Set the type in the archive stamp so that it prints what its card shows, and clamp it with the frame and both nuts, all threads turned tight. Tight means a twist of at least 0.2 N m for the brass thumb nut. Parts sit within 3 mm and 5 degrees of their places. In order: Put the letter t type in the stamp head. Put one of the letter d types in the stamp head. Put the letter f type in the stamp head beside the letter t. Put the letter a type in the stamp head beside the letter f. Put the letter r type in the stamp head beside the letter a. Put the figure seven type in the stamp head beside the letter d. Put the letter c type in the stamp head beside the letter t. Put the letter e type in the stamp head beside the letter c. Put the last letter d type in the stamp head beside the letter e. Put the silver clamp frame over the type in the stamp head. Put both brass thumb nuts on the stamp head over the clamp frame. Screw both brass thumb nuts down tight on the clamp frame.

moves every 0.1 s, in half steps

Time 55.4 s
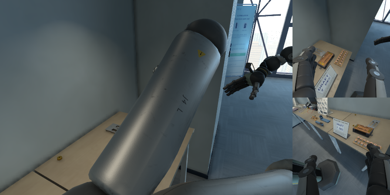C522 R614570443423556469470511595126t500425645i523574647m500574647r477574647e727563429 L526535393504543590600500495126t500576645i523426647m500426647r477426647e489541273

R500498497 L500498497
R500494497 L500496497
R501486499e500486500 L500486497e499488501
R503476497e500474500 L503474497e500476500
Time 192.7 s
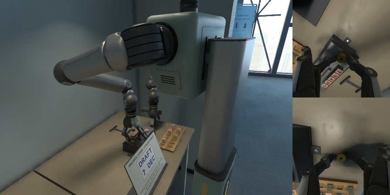C522 R508654506500600500523500597033t500472644i523599633m500522645r477601631e548530544 L478637445500600500401500487020t500520644i523415642m500483646r477415642e424532407

R505502496
R505504496t500499500i500504496
R504506498i500503498
Rt500498500
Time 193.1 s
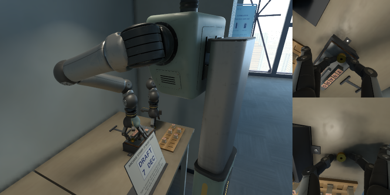C522 R509654506499600500524500597035t500472644i523599632m500525646r477602630e548530544 L478637445500600500401500487020t500520644i523415642m500483646r477415642e424532407

R504506498i500504497m500503501
Rt500498501
Ri500501499
Rm500504501
hold
Rt500497501i500502498
Rm500504502
R504504498t500502501i500502498m500499501
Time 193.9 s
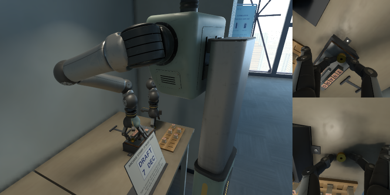C522 R509654506499600500524500597035t500472645i523601631m500525646r477602630e548531544 L478637445500600500401500487020t500520644i523415642m500483646r477415642e424532407

R503500500t500506501m500495501
R503498500t500510500m500491500
Rt500506500m500495500
Rt500507498i500501499m500491497r500498501
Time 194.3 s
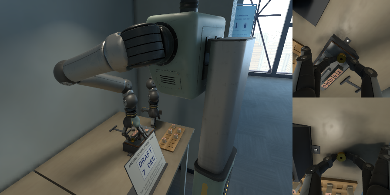C522 R509654506499600500523500597024t500478645i523600631m500520647r477602630e549530544 L478637445500600500401500487020t500520644i523415642m500483646r477415642e424532407

Rt500510496i500498502m500485494r500495504
Rt500511496i500495504m500484494r500494505
Rt500506498i500493505m500491498r500494505
R500490497t500505499i500493505m500493499r500494505
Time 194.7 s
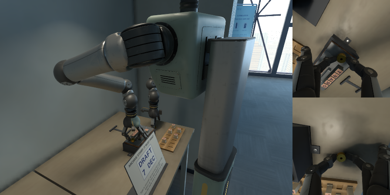C522 R509654506500600500523500597020t500480644i523595636m500518646r477596634e549530544 L478637445500600500401500487020t500520644i523415642m500483646r477415642e424532407

R500478497i500493505m500493498r500493505
R499456494500498500500i500493504r500493504
R497432490500494500500r500494504
R488420476500480500500i500496502r500494504
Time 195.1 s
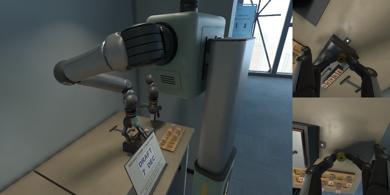C522 R508642504499600500520500598021t500480645i523586641m500518646r477588640e550525545 L478637445500600500401500487020t500520644i523414642m500483646r477414642e424532407

R475424453501462498500i500495503m500491497r500494504
R462438434501446498500t500507498i500494503m500489496r500496502
R456454419500434500500t500508497m500487495
R461474423498438499500t500509497m500486495r500499500e412482461
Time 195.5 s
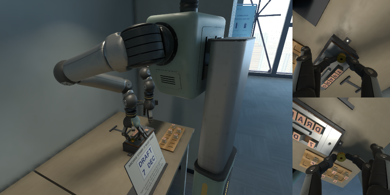C522 R500631490499600500478500598020t500480645i523580644m500518646r477583643e537518542 L478637445500600500401500487020t500520644i523414642m500483646r477414642e424532408

R469490441500452500500t500511496i500497501m500484494r500498501e429494461
R479500459500466500500t500512496m500482493r500497501
R488506476500480500500r500497501
R494506488500490500500t500513496m500482493r500497501
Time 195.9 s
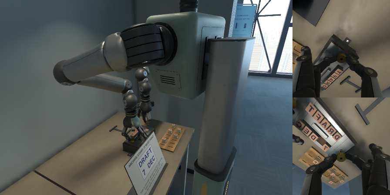C522 R495631482500600500457500590019t500481645i523578645m500518646r477579644e525518536 L478637445500600500401500487020t500520644i523414642m500483646r477414642e424532408

R501506496r500498501
R501506498
hold
hold
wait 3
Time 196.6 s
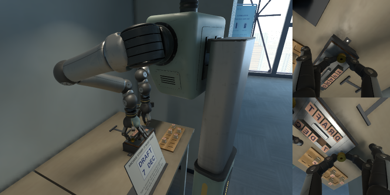C522 R495632482500600500456500590019t500481645i523578645m500518646r477578645e525519535 L478637445500600500401500487020t500520644i523414642m500483646r477414642e424532407

hold
hold
R500498497
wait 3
R500502497
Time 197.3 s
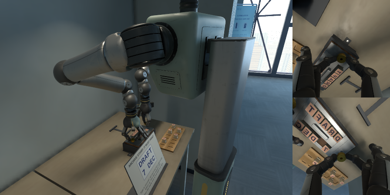C522 R495632482500600500456500590019t500481645i523578645m500518646r477578645e524519535 L478637445500600500401500487020t500520644i523414642m500483646r477414642e424532407

R498506496
R500508497
R501508498
R501506498
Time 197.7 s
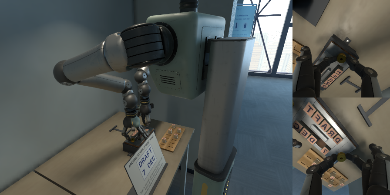C522 R495634482500600500456500590019t500481645i523578645m500518646r477578645e524520535 L478637445500600500401500487020t500520644i523414642m500483646r477414642e424532407

R503504500
R503502500
R503504500
hold
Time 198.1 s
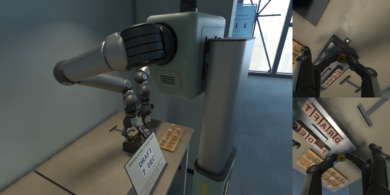C522 R495635482500600500456500590019t500481645i523578645m500518646r477578645e524521534 L478637445500600500401500487020t500520644i523414642m500483646r477414642e424532407

R502502497
R502502497
hold
hold
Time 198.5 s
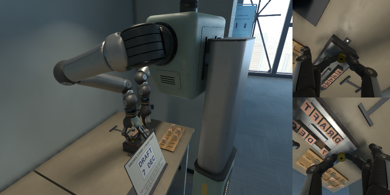C522 R495636482500600500456500590019t500481645i523578645m500518646r477578645e524521534 L478637445500600500401500487020t500520644i523414642m500483646r477414642e424532408

R501498498
hold
hold
R501500498 L501500498500502500500
R501504498500502500500 L501502496500504500500
